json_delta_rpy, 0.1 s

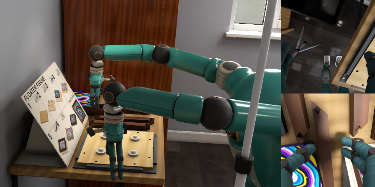R 609 -474 69, 0 0 -100, 34 94 0, 46, tips 0 -32 146, 12 31 147, -12 31 147. L 640 100 102, 1 1 -100, 0 -100 -1, 126, tips 0 75 145, 12 -74 147, -12 -74 147. Base. Camera 837 1089 736, -25 -90 -36, -97 25 5

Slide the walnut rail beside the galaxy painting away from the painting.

{"right": {"position": {"x": 0.9, "y": -0.9, "z": -2.0}, "grip": 0.37}}
